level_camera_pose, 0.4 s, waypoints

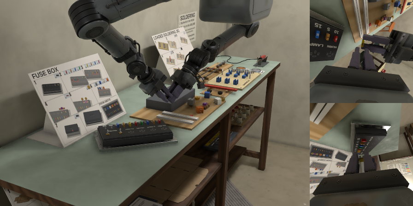R 63 514 1550, -58 71 -41, 58 1 -82, 18. L 50 495 1512, 56 73 40, 60 -69 41, 14. Base. Camera 649, 0 33 95, 100 -1 0
R516629637442571459558501418018 L513624628556573540560431541014 B500500500

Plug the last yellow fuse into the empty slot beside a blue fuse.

R516629637442571459558501418014 L511626634556573540560431542014
